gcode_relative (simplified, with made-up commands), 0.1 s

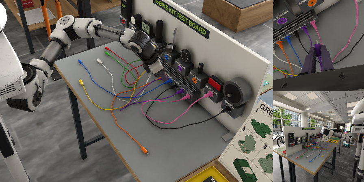R 784 -159 209, 47 -16 -87, -30 -95 1, 13. Base. Camera 141 -952 1036, 40 63 -67, 84 -54 0

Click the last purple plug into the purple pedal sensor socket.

G91 G1 X18.1 Y10.1 Z-5.2 A0.1 B0.2 C3.7 S0.1
